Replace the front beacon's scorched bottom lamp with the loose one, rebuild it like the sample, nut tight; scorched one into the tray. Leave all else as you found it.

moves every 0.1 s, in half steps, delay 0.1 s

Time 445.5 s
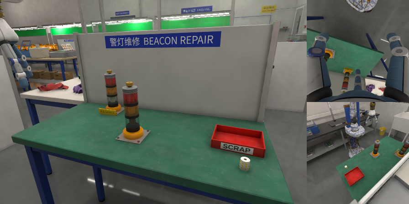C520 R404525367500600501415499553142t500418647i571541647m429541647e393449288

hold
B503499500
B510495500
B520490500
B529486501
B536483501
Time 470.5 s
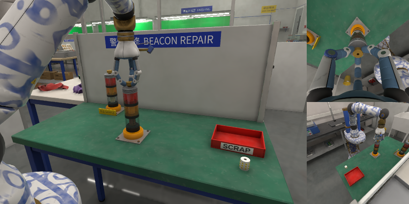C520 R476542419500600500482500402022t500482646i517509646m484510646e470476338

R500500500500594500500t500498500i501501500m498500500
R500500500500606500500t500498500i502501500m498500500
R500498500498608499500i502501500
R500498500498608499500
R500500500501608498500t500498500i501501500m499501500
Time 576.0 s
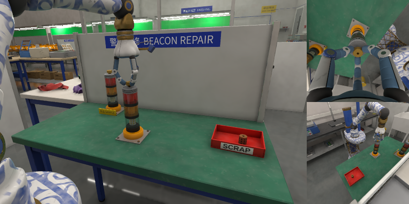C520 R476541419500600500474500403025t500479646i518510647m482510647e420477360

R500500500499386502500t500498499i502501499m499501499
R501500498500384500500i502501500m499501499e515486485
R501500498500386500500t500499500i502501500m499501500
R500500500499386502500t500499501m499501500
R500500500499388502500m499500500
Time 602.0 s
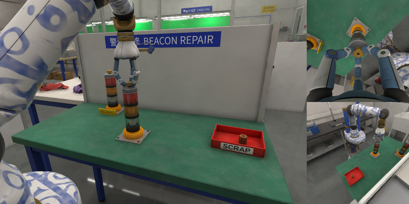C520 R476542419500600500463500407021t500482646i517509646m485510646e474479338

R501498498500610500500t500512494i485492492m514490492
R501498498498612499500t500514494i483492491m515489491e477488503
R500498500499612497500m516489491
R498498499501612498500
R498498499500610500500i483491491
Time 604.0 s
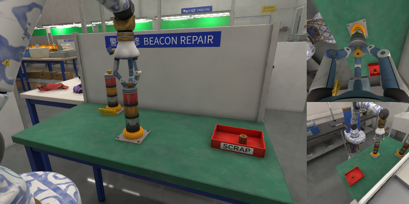C520 R476542419500600500595500530020t500482647i516509646m484509647e451469343

R500498500501610498500
R499498502501612498500e492500503
R502498501501610498500
R502498501500610500500
R500498500501602498500
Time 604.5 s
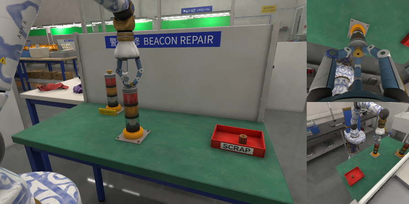C520 R476542419500600500576500435020t500483647i516510646m484509647e448469344

R500498500501590498500
R500498500501574498500
R500498500500564500500
R500498500500560500500
R500498500500558500500
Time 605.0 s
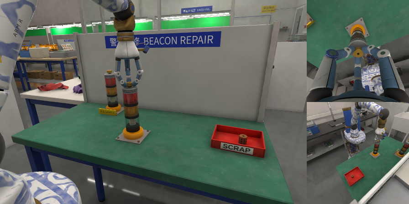C520 R476542419500600500514500401020t500483647i516510647m484509647e445469345

R500498500501558498500
R500498500501558498500
R501500498498554499500t500514493i481495491m513485490e460504521
R501500498498548499500m511483490e427510540
R501498498498542499500i479497491e415520548
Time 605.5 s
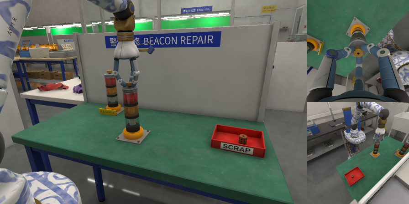C520 R476542419500600500464499407020t500483647i519506647m487512646e440469347

R502498496501544498500e411534557
R503498497501550498500i478499490m510482491e406556570
R501494498501540498500e424556562
R497494501499520497500i480502492m510479490
R498494499
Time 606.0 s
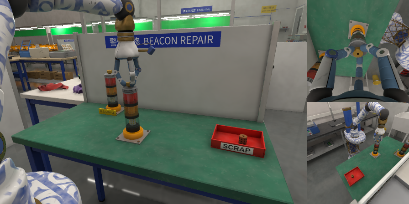C520 R476542419500600500433500425020t500482647i518504646m487514647e419479362

R500494500500502500500i479504492m510477490
hold
Rt500507497i490500497m507490496
R499496497500500500500t500499500i500499500m502503500
R499496497500498500500t500498500i500500499m502506500
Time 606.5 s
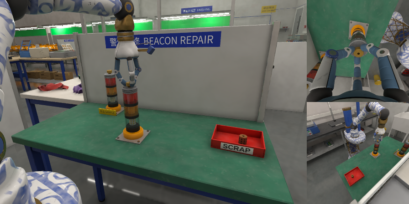C520 R476542419500600500433500426021t500483647i519505647m483509647e417480363

R499496497t500498500i500501499m500504500
R501498498500498500500t500498500i500502499m499504500
R501500498500496500500t500498500i501502500
R500492500500498500500t500492500i505507500m493503500
R500478500500504500500t500487500i509511500m488504500e500504504
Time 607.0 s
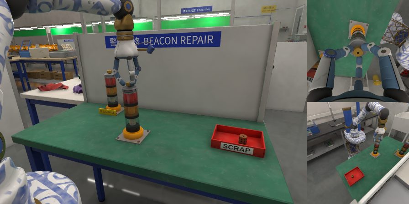C520 R476541419500600500434500424030t500477647i522507647m483515647e417479362

R501466498t500484500i512512500m484505500e501504503
R500458500498496499500t500483500i514512500m482507500
R499460497497482501500t500487499i511508500
R498464495499470502500
R497470492500462500500
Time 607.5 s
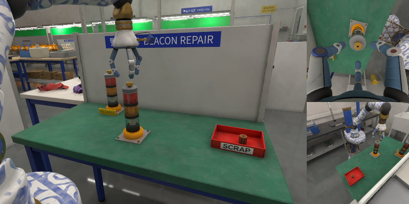C520 R476532419500600500440500420070t500456647i537521647m463522647e418479362

R494474489500460500500t500499500
R494476489500460500500
R493474486499460502500
R493476486499462502500
R496478489500466500500
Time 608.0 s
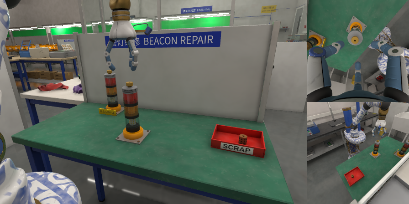C520 R474526416500600500472500404074t500454647i539522647m461523647e420475357

R497486492500476500500
R499492497500488500500
hold
R500500500
hold
hold
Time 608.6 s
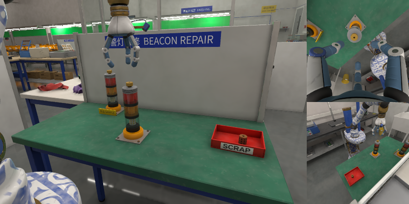C520 R473523415500600500486500401074t500454647i539522647m461523647e420472354

hold
hold
hold
R503500499
hold
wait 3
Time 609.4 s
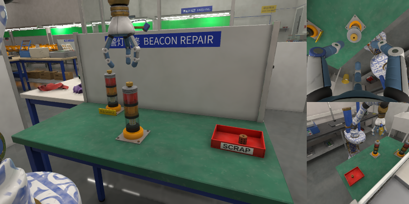C520 R474523414500600500486500401074t500454647i539522647m461523647e421472354

hold
hold
hold
hold
hold
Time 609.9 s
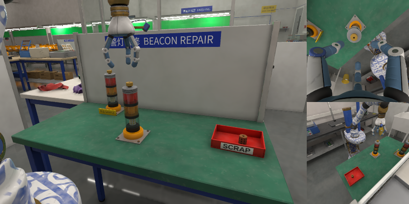C520 R474523414500600500486500401074t500454647i539522647m461523647e421472354

hold
hold
hold
hold
hold
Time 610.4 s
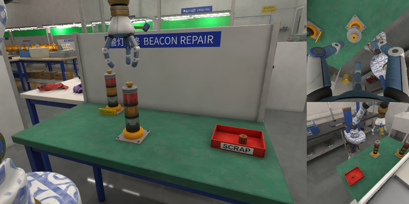C520 R474523414500600500486500401074t500454647i539522647m461523647e421472354

done
